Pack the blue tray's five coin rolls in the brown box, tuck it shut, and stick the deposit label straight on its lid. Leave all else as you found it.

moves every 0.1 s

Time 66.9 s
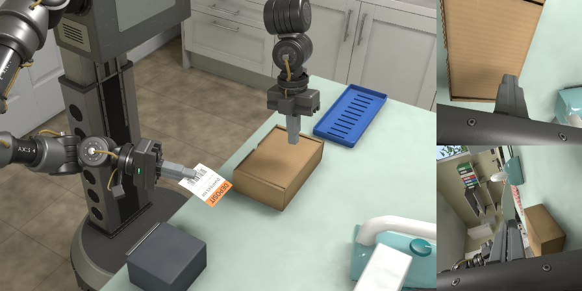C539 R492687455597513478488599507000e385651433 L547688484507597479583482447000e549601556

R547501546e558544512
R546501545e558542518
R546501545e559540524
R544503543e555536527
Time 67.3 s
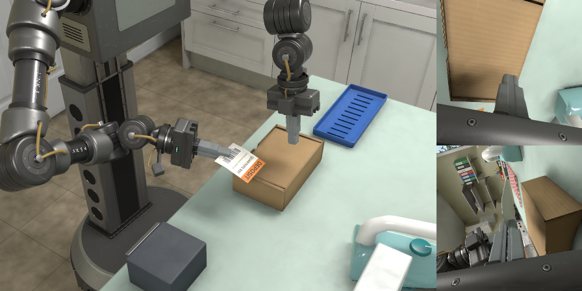C539 R512688474597513478488599507000e410668440 L547688484507597479583482447000e549601556

R542505539e550531529
R540509534e546523527
R538512529e539517525
R531511521
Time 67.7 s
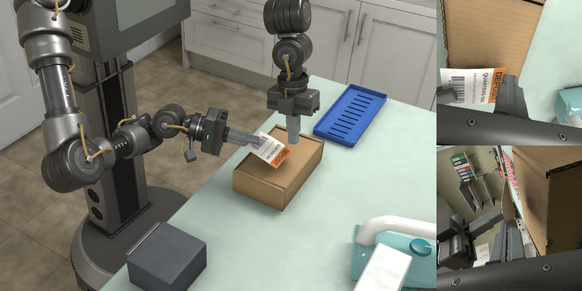C539 R528691488597513478488599507000e429678451 L547688484507597479583482447000e549601556

R522509516
R511505509
hold
hold
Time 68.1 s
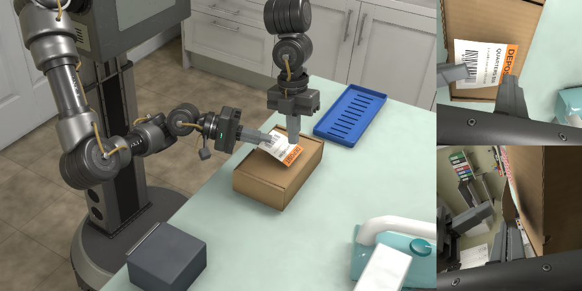C539 R534694492597513478488599507000e434681456 L547688484507597479583482447000e549601556

hold
R500500500
L500501500
R501503500501499501500 L500508500
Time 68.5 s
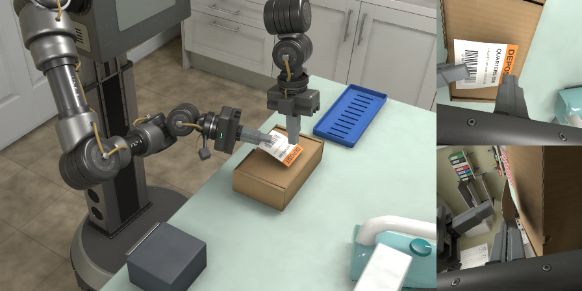C539 R534694492597513478488599508000e434681456 L547689484507597479583482447000e549602556

R501506499502499502500 L500516500
R501508498502500503500 L500521501
R501508499502500503500 L500522501
R501508500502500503500 L500519500
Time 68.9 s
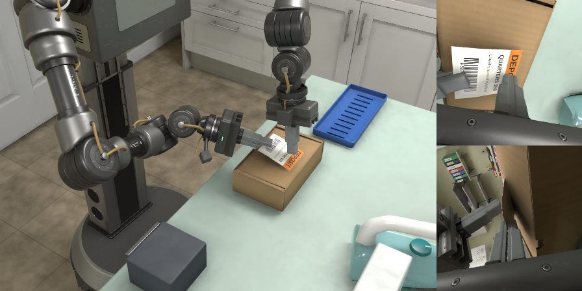C539 R535696491596517479485598510000e434680455 L547696484507597479583482447000e549607556

R501507500501499503500 L500515500e499508498
R500504499 L500510500e499503499
L500508500
L499505500
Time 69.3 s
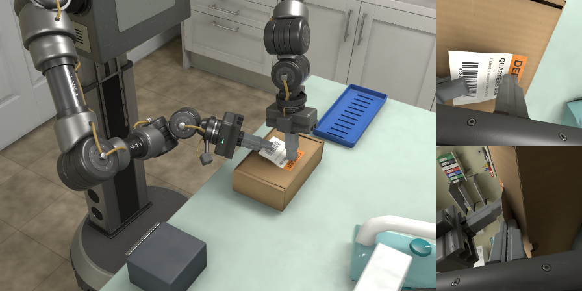C539 R535698491596519480482598511000e434679454 L547701484507597479583482447000e549609555

hold
hold
R500500500500500500510
R500500500500500500508
hold
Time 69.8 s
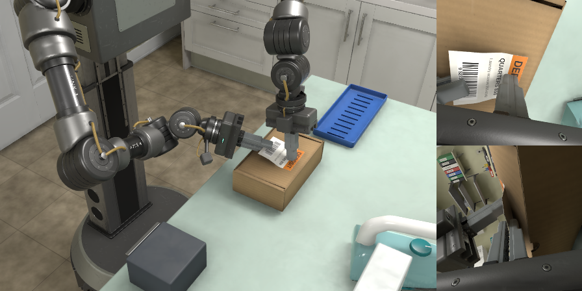C539 R535698491596519480482598511004e434679454 L547701484508597479583482447000e549609555

hold
R499500500
R492499502
R484497503e492503501
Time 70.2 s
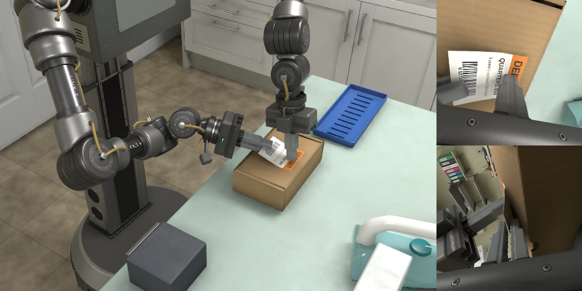C539 R534698492596519480482598511007e433679454 L547701484507597479583482447000e549609555

R476495504 L500502500
R473493501501501500500e477510502
R471489488501501501500e466503492 L500501500
R469484472501500502500e462485476
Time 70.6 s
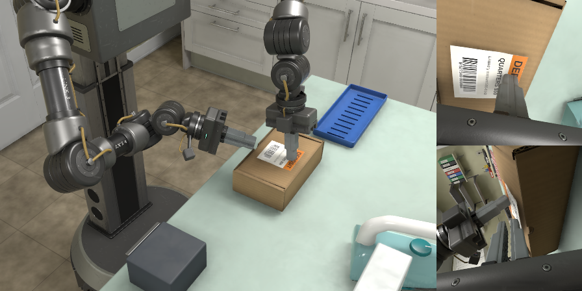C539 R523695491596521479482598512007e424682453 L547701484507597479583482447000e549609555

R470481462501498502500e462463461 L500500500
R472481460502496503540
R475481459502494504540
R477481458502491504540 L500499500
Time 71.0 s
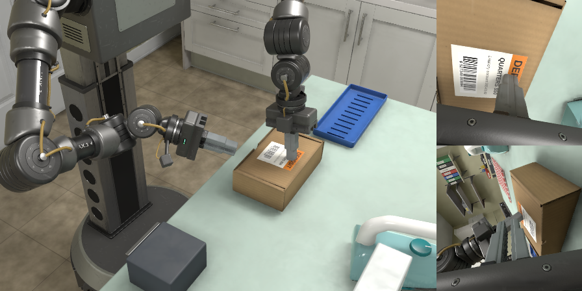C539 R512687475596525484477596513015e407662436 L547701484507597479583482447000e549609555

R476482457502490504536
R476484459503490505500 L499498501
R480487467503492505500 L495494504
R486490476502494504500e472465498 L490491507
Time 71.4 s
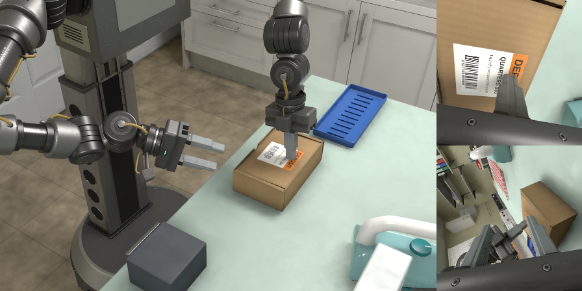C539 R503681460595530496471595513051e387635428 L546700484507597479583482447000e549608555

R493495488501496502500 L487496509
L487503509
L490509507
R501500499 L495510503
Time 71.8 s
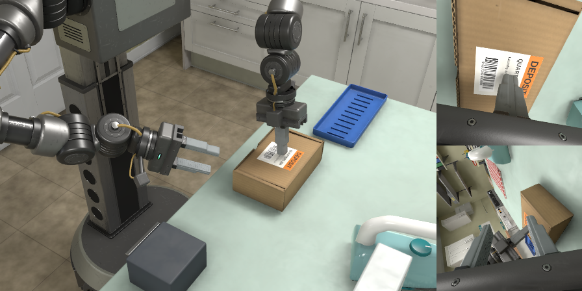C539 R501679456595532501468594513051e384631428 L541700488508597479583482447000e551608557

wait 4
L500501500
L500500500
hold
L499499500
hold
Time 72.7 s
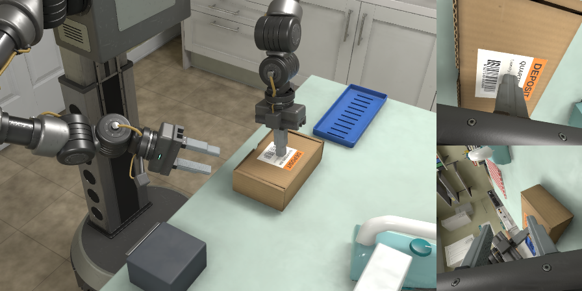C539 R501679456595532501468594513051e384631428 L541701488508597479583482447000e551609557

L499498501
L495494504
L490491507
L487496509
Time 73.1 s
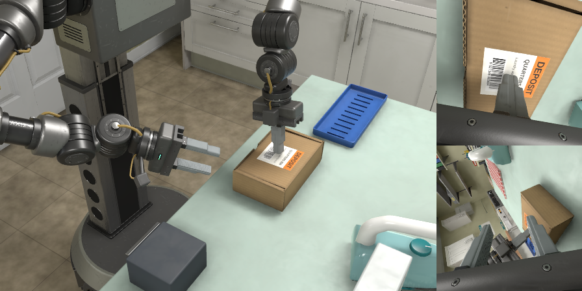C539 R501679456595532501468594513051e384630428 L539699489507597479583482447000e551607557

L486503509
L490509507
L495510503
L499507501
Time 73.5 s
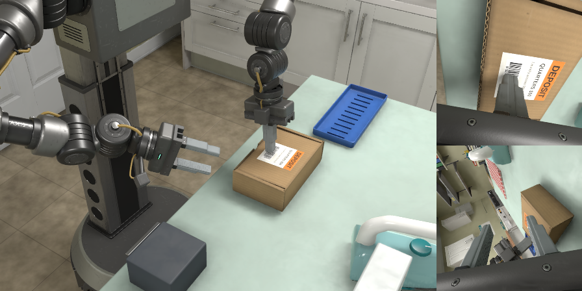C539 R501679456595532501468594513051e384630428 L535701492508597479583482447000e552609558

hold
L499502501
L499501501
hold
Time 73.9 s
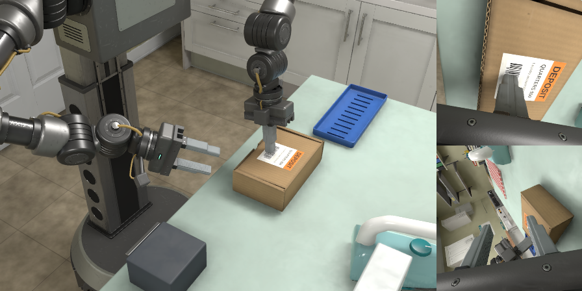C539 R501679455595532501468594513051e384631428 L535701492508597479583482447000e552609558

hold
L499500501
hold
L500499500
L500498500
L500490500
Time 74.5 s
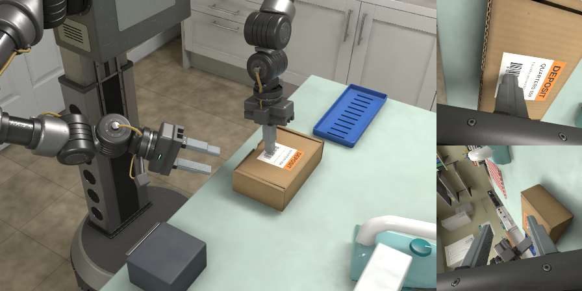C539 R501679456595532501468594513051e384631428 L534701492507597479583482446000e552609558

L500481501
L501470503
L503464509500500500540e505473511
L507465522500500500540e513471522
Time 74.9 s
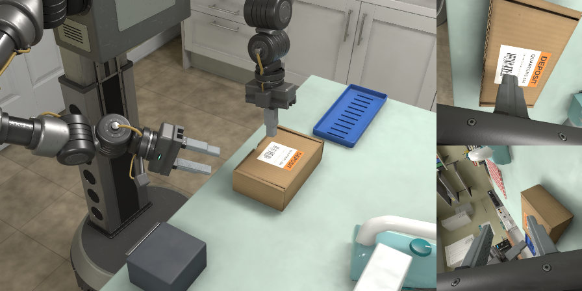C539 R501679455595532501468594513051e384631428 L535689494508597479583482447000e553601560

L511471536500500500540e520475532
L514474544500500501540e523478539
L515475544500500501538
L512479535
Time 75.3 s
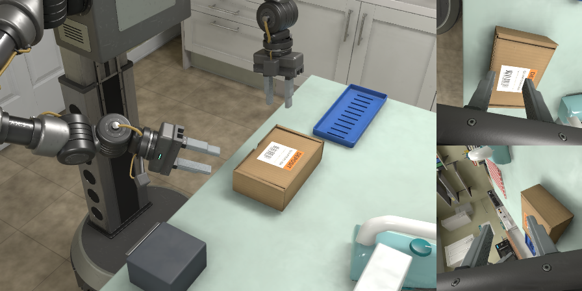C539 R501679456595532501468594513051e384631428 L540679509507597478583482447040e561592575

L508486525
L503494513
hold
hold
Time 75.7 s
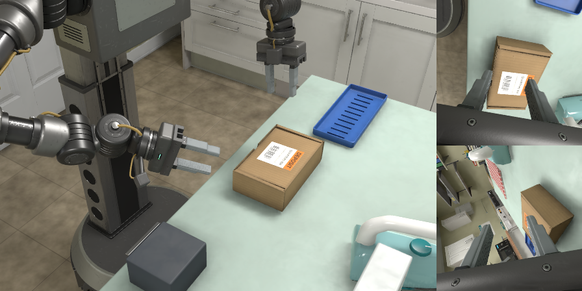C539 R501679456595532501468594513051e384631428 L542675516507597478583482447050e564589582

L500500500
hold
hold
hold
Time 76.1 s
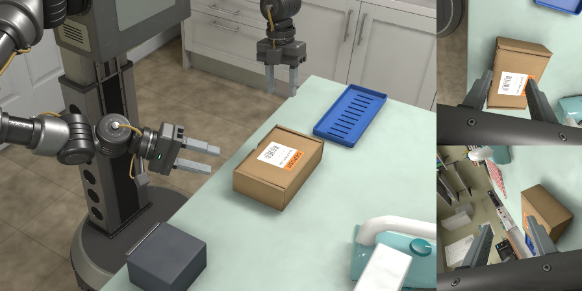C539 R501679456595532501468594513051e384631428 L542675516507597478583482447050e564589582

hold
hold
hold
hold
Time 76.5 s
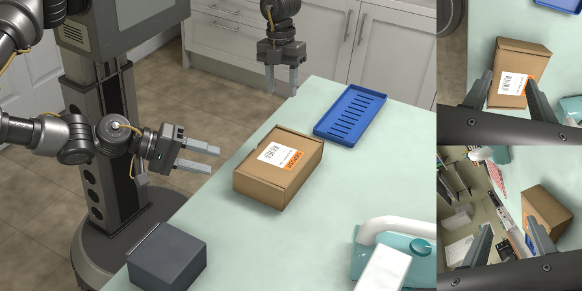C539 R501679456595532501468594513051e384631428 L542675516507597479583482447050e564589581

done
